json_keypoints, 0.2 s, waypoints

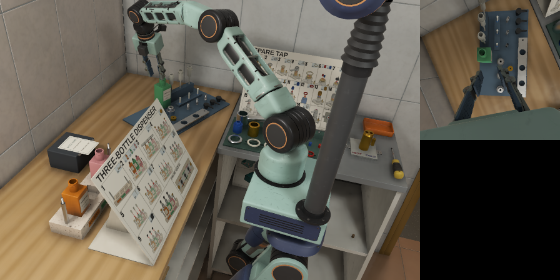R 605 -380 1051, -4 -33 -94, -100 10 0, 42. Base. Camera -11 902 1722, 23 -79 -57, -95 -32 7
{"arm": {"points": [609.8, -340.0, 1163.7, 636.0, -383.1, 1050.6, 574.6, -377.1, 1050.8]}, "base": [0.0, 0.0, 0.000]}

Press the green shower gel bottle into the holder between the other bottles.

{"arm": {"points": [613.8, -382.4, 1163.3, 639.7, -427.3, 1050.8, 578.5, -419.7, 1050.5]}, "base": [0.0, -0.1, 0.000]}
